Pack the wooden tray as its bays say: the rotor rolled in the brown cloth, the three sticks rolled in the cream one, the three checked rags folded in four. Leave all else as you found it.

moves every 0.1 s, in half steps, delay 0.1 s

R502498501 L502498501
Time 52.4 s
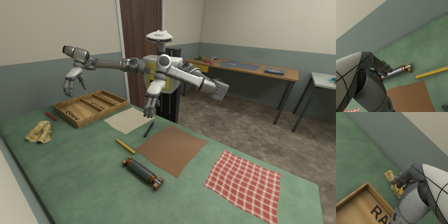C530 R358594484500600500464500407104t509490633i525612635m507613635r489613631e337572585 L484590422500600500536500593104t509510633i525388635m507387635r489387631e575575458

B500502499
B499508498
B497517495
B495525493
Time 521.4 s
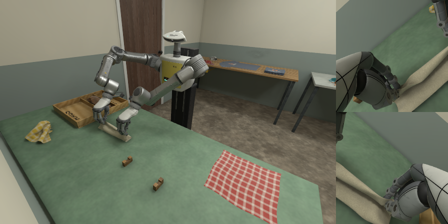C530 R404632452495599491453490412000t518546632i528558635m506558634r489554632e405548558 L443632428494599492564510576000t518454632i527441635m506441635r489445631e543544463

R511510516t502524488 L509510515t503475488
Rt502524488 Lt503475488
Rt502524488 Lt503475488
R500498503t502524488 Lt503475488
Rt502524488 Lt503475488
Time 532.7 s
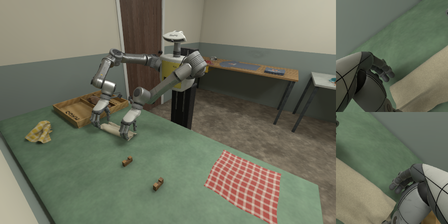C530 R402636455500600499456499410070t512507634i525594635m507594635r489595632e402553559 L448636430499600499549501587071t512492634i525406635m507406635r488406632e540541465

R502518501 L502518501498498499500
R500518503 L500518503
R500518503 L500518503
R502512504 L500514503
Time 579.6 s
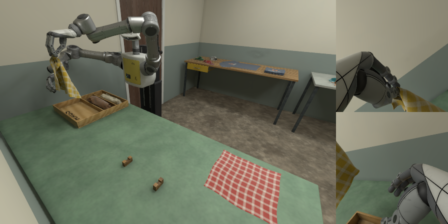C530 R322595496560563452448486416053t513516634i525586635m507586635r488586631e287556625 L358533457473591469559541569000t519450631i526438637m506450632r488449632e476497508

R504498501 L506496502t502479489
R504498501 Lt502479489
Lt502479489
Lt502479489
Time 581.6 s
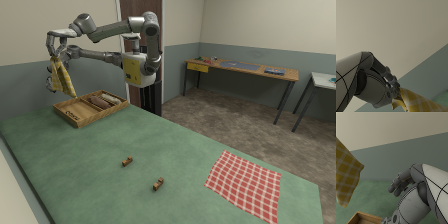C530 R322595496560564452448486416053t513516634i525586635m507586635r488586631e287555625 L358533457473591469559541569000t519450631i526438637m506450632r488449632e476497508

Lt502479489
Lt502479489
Lt502479489
Lt502479489
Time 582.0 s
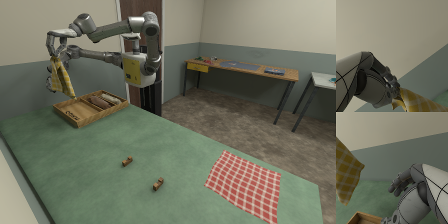C530 R322595496560564452448486416053t513516634i525586635m507586635r488586631e287555625 L358533457473591469559541569000t519450631i526438637m506450632r488449632e476497508

Lt502479489
Lt502479489
Lt502479489
Lt502479489
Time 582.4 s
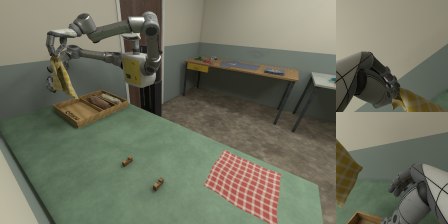C530 R322595496560564452448486416053t513516634i525586635m507586635r488586631e287555625 L358533457473591469559541569000t519450631i526438637m506450632r488449632e476497508

Lt502479489
Lt502479489
Lt502479489
Lt502479489
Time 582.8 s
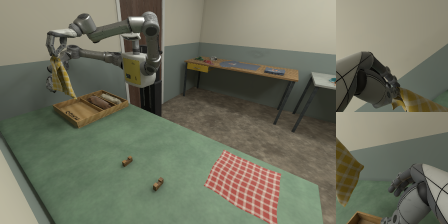C530 R322595496560564452448486416053t513516634i525586635m507586635r488586631e287555625 L358533457473591469559541569000t519450631i526438637m506450632r488449632e476497508

Lt502479489
Lt502479489
Lt502479489
Lt502479489
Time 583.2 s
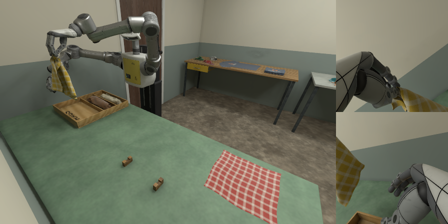C530 R322595496560564452448486416053t513516634i525586635m507586635r488586631e287555625 L358533457473591469559541569000t519450631i526438637m506450632r488449632e476497508

Lt502479489
Lt502479489
Lt502479489
Lt502479489
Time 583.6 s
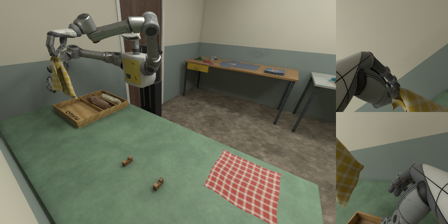C530 R322595496560564452448486416053t513516634i525586635m507586635r488586631e287555625 L358533457473591469559541569000t519450631i526438637m506450632r488449632e476497508

Lt502479489
Lt502479489
Lt502479489
Lt502479489
Lt502479489 B499503500
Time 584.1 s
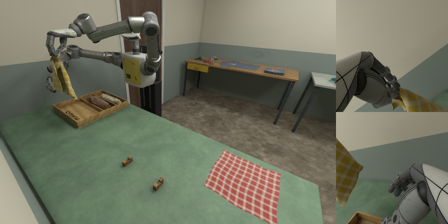C530 R322595496560564452448486416053t513516634i525586635m507586635r488586631e287555625 L358533457473591469559541569000t519450631i526438637m506450632r488449632e476497508

Lt502479489 B496510500
L506498499499500502500t502479489 B491520500
L511498499t502479489 B486529500
Lt502479489 B483537500
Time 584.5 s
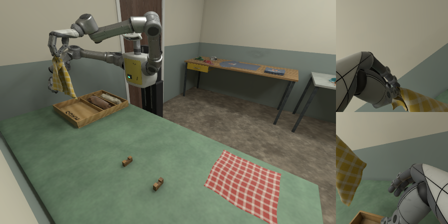C530 R327595495561563452447486416053t513516634i525586635m507586635r488586631e292555624 L363533456473591468559542569000t519450631i526438637m506450632r488449632e481497506

Lt502479489 B480544500
Lt502479489 B477551499
Lt502479489 B474556499
Lt502479489 B472560500
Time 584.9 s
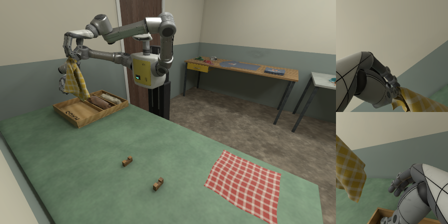C530 R349595490560563452447486416053t513516634i525586635m507586635r488586631e311555620 L385533451472591468559542569000t519450631i526438637m506450632r488449632e501497502

Lt502479489 B472562500
Lt502479489 B472563500
Lt502479489 B471563500
Lt502479489 B472560500
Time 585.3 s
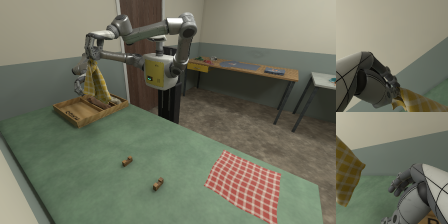C530 R378595483560564452447486416053t513516634i525586635m507586635r488586631e339555614 L413533444472591468559542569000t519450631i526438637m506450632r488449632e528497495

Lt502479489 B474557499
Lt502479489 B477552500
Lt502479489 B479545500
Lt502479489 B483537500
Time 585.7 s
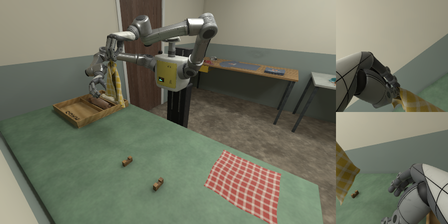C530 R403594477560564452447486416053t513516634i525586635m507586635r488586631e365555608 L439533439472591468559542569000t519450631i526438637m506450632r488449632e554497489

Lt502479489 B487529500
Lt502479489 B491521500
Lt502479489 B495511500
Lt502479489
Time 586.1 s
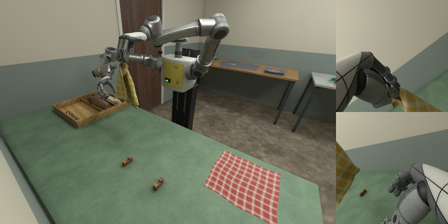C530 R415595475560564452447486416053t513516634i525586635m507586635r488586631e379556605 L451533436472591468559542569000t519450631i526438637m506450632r488449632e568497486

Lt502479489
Lt502479489
Lt502479489
Lt502479489
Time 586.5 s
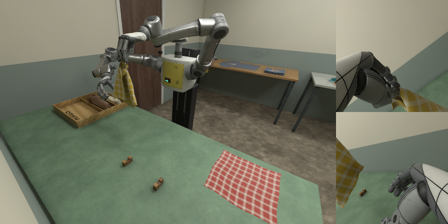C530 R415595475560563452447486416053t513516634i525586635m507586635r488586631e380556604 L450533436472591468560542568000t519450631i526438637m506450632r488449632e569497486

Lt502479489
Lt502479489
Lt502479489
Lt502479489
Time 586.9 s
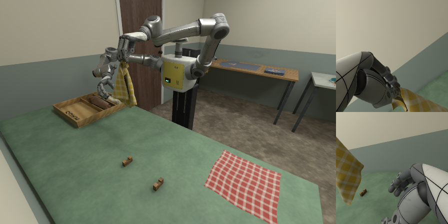C530 R415595475560564452447486416053t513516634i525586635m507586635r488586631e380555604 L451533436472591468559542569000t519450631i526438637m506450632r488449632e569497486

Lt502479489
Lt502479489
Lt502479489
Lt502479489
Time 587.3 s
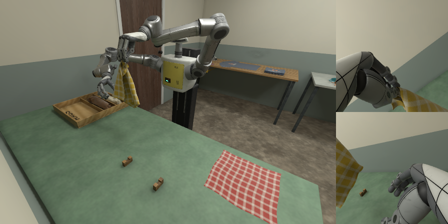C530 R415595475560564452447486416053t513516634i525586635m507586635r488586631e380555605 L451533436472591468559542569000t519450631i526438637m506450632r488449632e569497486

Lt502479489
Lt502479489
Lt502479489
Lt502479489
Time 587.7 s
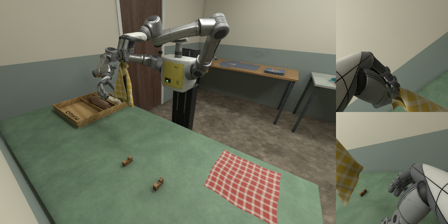C530 R415595475560564452447486416053t513516634i525586635m507586635r488586631e380555605 L451533436472591468559542569000t519450631i526438637m506450632r488449632e569497486

Lt502479489
Lt502479489
Lt502479489
Lt502479489
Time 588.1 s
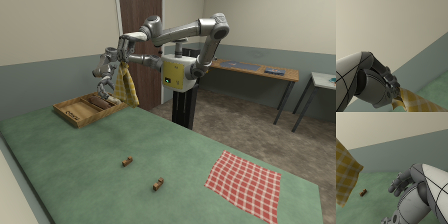C530 R415595475560564452447486416053t513516634i525586635m507586635r488586631e380555605 L451533436472591468559542569000t519450631i526438637m506450632r488449632e569497486

Lt502479489
Lt502479489
Lt502479489
Lt502479489
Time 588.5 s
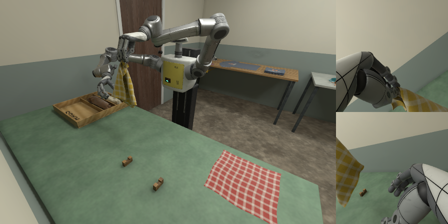C530 R415595475560564452447486416053t513516634i525586635m507586635r488586631e380555605 L451533436472591468559542569000t519450631i526438637m506450632r488449632e569497486

Lt502479489
Lt502479489
Lt502479489
Lt502479489
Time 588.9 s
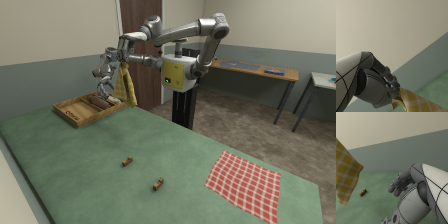C530 R415595475560564452447486416053t513516634i525586635m507586635r488586631e380555605 L451533436472591468559542569000t519450631i526438637m506450632r488449632e569497486

Lt502479489
Lt502479489
Lt502479489
Lt502479489
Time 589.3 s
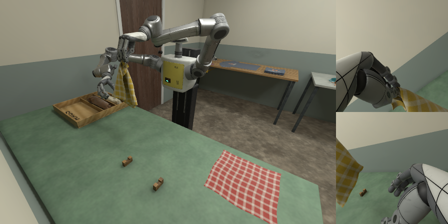C530 R415595475560564452447486416053t513516634i525586635m507586635r488586631e380555605 L451533436472591468559542569000t519450631i526438637m506450632r488449632e569497486

Lt502479489
Lt502479489
Lt502479489
Lt502479489
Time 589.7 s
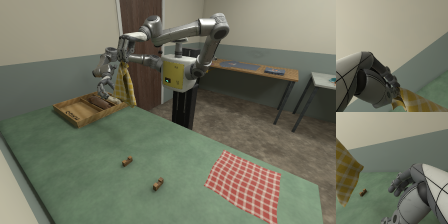C530 R415595475560564452447486416053t513516634i525586635m507586635r488586631e380555605 L451533436472591468559542569000t519450631i526438637m506450632r488449632e569497486

Lt502479489
Lt502479489
Lt502479489
Lt502479489
L503498502501508498500t502479489
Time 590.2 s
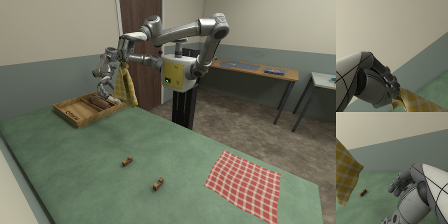C530 R415595475560564452447486416053t513516634i525586635m507586635r488586631e380555605 L451533436472591468559542569000t519450631i526438637m506450632r488449632e569497486

L502500504501522496500t502479489
L502502501500530493500t502479489
L502502501500534493500t502479489
L500500503502534494500t502479489
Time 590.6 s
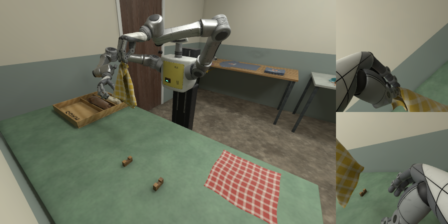C530 R415595475560564452447486416053t513516634i525586635m507586635r488586631e380555605 L450534436471592473572539558000t519450631i526438637m506450632r488449632e571499485

L502500504502534494500t502479489
L499500504501534496500t502479489e495518484
L499500504499534494500t502479489
L500500503500534493500t502479489
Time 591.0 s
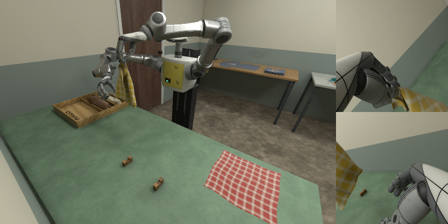C530 R415595475560564452447486416053t513516634i525586635m507586635r488586631e380555605 L450534437470594482585535538000t519450631i526438637m506450632r488449632e572502482

L500500503502534491500t502479489
L500502503502534494500t502479489
L499500504502534494500t502479489
L500500503500534493500t502479490
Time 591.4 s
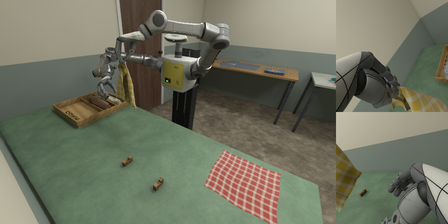C530 R415595475560564452447486416053t513516634i525586635m507586635r488586631e380555605 L449535438471595490594530516000t519450631i526439637m506450632r488449632e570509475

L499500504500536493500t502479490e460530477
L499502504502536491500t502479489
L499502504502534491500t502479489m500502499
L499502504500534493500t502479489
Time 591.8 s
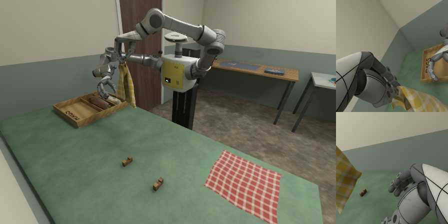C530 R415595475560564452447486416053t513516634i525586635m507586635r488586631e380555605 L449535439475597498596525491000t519449631i526439637m506450632r488449632e564515470

L499500504500534493500t502479489
L499500504502534491500t502479489
L496502505502534491500t502479489
L496504505500534493500t502479489
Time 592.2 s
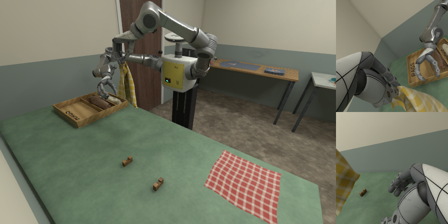C530 R415595475560564452447486416053t513516634i525586635m507586635r488586631e380555605 L448536439480598504592520467000t519449631i526439637m506451632r488449632e553520468

L498502506500532493500t502479489
L501502506502526494500t502479489
Lt502479489
L503500502500502497500t502479489
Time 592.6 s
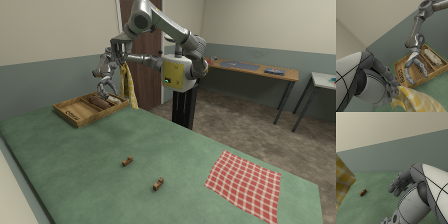C530 R415595475560564452447486416053t513516634i525586635m507586635r488586631e380555605 L448537440485598509584518448000t519449631i526439637m506451632r488449632e539523470

Lt502479489
Lt502479489
Lt502479489
Lt502479489
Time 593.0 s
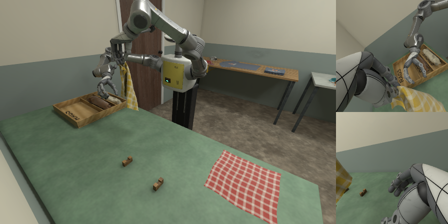C530 R415595475560564452447486416053t513516634i525586635m507586635r488586631e380555605 L448537440486599509584517448000t519449631i526439637m506451632r488449632e537523471

Lt502479489
Lt502479489
Lt502479489
Lt502479489
Lt502479489
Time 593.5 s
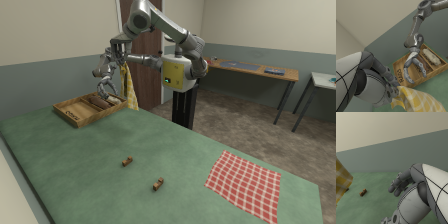C530 R415595475560563452447486416053t513516634i525586635m507586635r488586631e380555605 L448537440486599509584517449000t519449631i526439637m506451632r488449632e537523471

Lt502479489
Lt502479489
Lt502479489
Lt502479489
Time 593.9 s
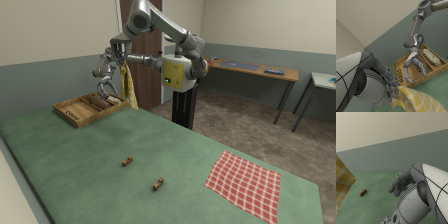C530 R415595475560563452447486416053t513516634i525586635m507586635r488586631e380555605 L448537440486599509584517449000t519449631i526439637m506451632r488449632e537523471

Lt502479489
Lt502479489
Lt502479489
R507500500500502497500 Lt502479489
R520506497495506486500 Lt502479489
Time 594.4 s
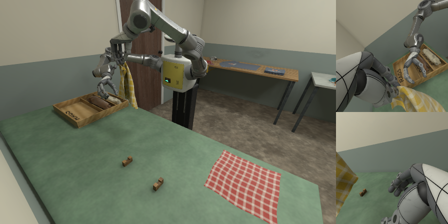C530 R415595475560563452447486416053t513516634i525586635m507586635r488586631e380555605 L448537440486599509584517449000t519449631i526439637m506451632r488449632e537523471

R533512493490510477500t500499500r500501500 Lt502479489
R540518491488512473500 Lt502479489
R543518490489512471500i500501500m500501500 Lt502479489
R545516491489510471500 Lt502479489
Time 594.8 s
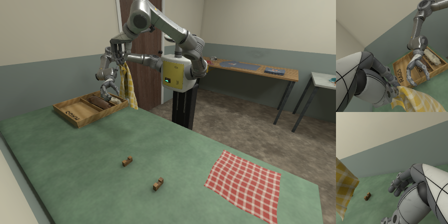C530 R420597473565552444440489420054t513516634i525586635m507586635r488587631e381553602 L448537440486599509584517449000t519449631i526439637m506451632r488449632e537523471

R542516492489510471500t500499500 Lt502479489
R542518492489512471500 Lt502479489
R542518492489512471500i500501500r500501500 Lt502479489
R542518492489512471500 Lt502479489
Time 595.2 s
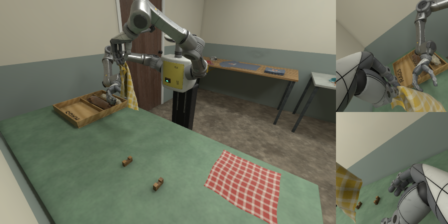C530 R429600471569532436433497426056t513515634i525587635m507587635r488587631e383552595 L448537440486599509584517449000t519449631i526439637m506451632r488449632e537523471

R542518492489512471500t500499500m500501500 Lt502479489
R542518492489512471500 Lt502479489
R543518490489514471500r500501500 Lt502479489
R543518490489514471500 Lt502479489
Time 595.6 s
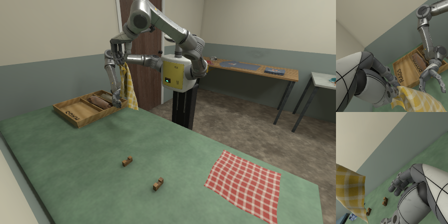C530 R437603468568513428427507432057t513514634i525587635m507588635r488588631e384560588 L448537440486599509584517449000t519449631i526439637m506451632r488449632e537523471

R542518492489512471500t500499500i500501500m500501500 Lt502479489
R542518492488512470500 Lt502479489
R539516492488512473500 Lt502479489
R524508496 Lt502479489
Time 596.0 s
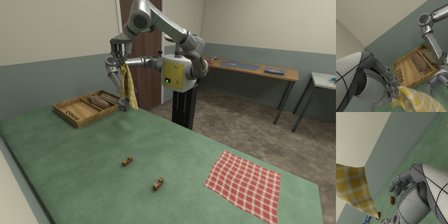C530 R446607466562493422424518438059t513513634i525588635m507588635r488589631e386573580 L448537440486599509584517449000t519449631i526439637m506451632r488449632e537523471

R510500500496502495500 Lt502479489
R503496502498500499500 Lt502479489
Lt502479489
Lt502479489
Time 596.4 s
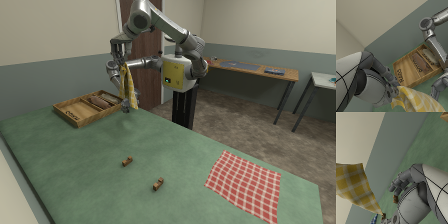C530 R449608465559486420423521440059t512513634i525588635m507589635r488589631e388578577 L448537440486599509584517449000t519449631i526439637m506451632r488449632e537523471

Lt502479489
Lt502479489
Lt502479489
Lt502479489
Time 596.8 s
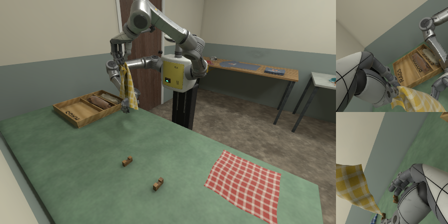C530 R449608465559486420423521440059t512513634i525588635m507589635r488589631e388578577 L448537440486599509584517449000t519449631i526439637m506451632r488449632e537523471

Lt502479489
Lt502479489
Lt502479489
Lt502479489
R502498501t500502500i500499500m500499500r500499500 Lt502479489
R510496490t500503500r500498500 Lt502479489
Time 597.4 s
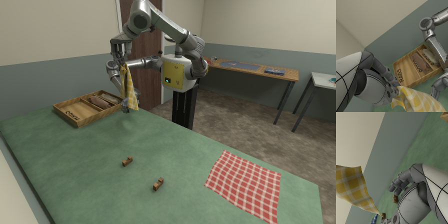C530 R449608465559486420423521440059t512513634i525588635m507589635r488589631e388578577 L448537440486599509584517449000t519449631i526439637m506451632r488449632e537523471

R520494475t501509500i500495500m500498500r500495500 Lt502479489
R526492467t500502500i500498500m500498500r500498500 Lt502479489
R526492467t500503500i500495500m500495500r500496500 Lt502479489
R526492470t500502500i500495500r500496500 Lt502479489
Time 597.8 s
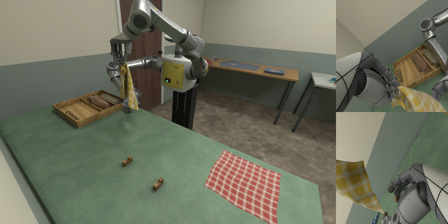C530 R452607460559486420423521440050t513519634i525585635m507587635r488585631e390578572 L448537440486599509584517449000t519449631i526439637m506451632r488449632e537523471

R525492471t501503500i500495500m500495500r500495500 Lt502479489
R525492471t501503500i500496500m500495500r500495500 Lt502479489
R525492471t501503500i500497500m500496500 Lt502479489
R516494482t500507499i500496499m500499500 Lt502479489
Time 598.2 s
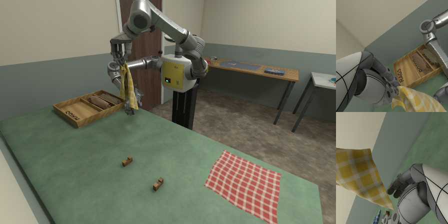C530 R457606453559486420423521440042t514521634i525579635m507580635r488580631e394578565 L448537440486599509584517449000t519449631i526439637m506451632r488449632e537523471

Rt500499500i500499500m500500501 Lt502479489
Rt500499500m499500500 Lt502479489
Rt500508499i500495499m500497499 Lt502479489
Rt500500501i500501500m500499500 Lt502479489
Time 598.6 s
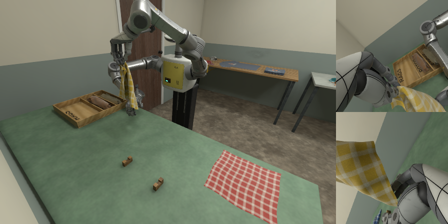C530 R459605451559486420423521440038t514523634i525577635m506579636r488578631e396578563 L448537440486599509584517449000t519449631i526439637m506451632r488449632e537523471

Lt502479489
R500500500i500503501 Lt502479489
R499500502 Lt502479489
R499498502 Lt502479489
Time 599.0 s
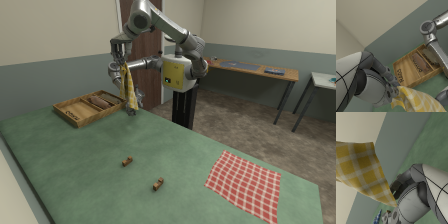C530 R459605450559486420423521440038t514524635i525578635m506578635r488578631e396578563 L448537440486599509584517449000t519449631i526439637m506451632r488449632e537523471

Lt502479489
Lt502479489
Lt502479489
Rt501505500i500496500m500496500r500497500 Lt502479489
Rt501507500i500494500m500495500r500495500 Lt502479489
Ri500494500m500494500 Lt502479489
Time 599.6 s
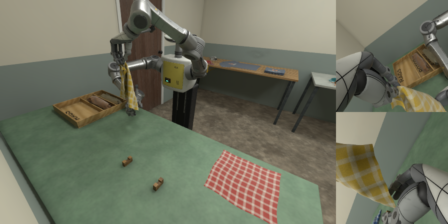C530 R459605450559486420423521440033t515526635i525575636m506576636r488576631e396578563 L448537440486599509584517449000t519449631i526439637m506451632r488449632e537523471

Rt501506500i500494500m500494500r500495500 Lt502479489
Rt501505500i500494500m500494500r500495500 Lt502479489
Rt501505500i500494500m500494500r500495500 Lt502479489
Rt501505500i500494500m500494500r500495500 Lt502479489
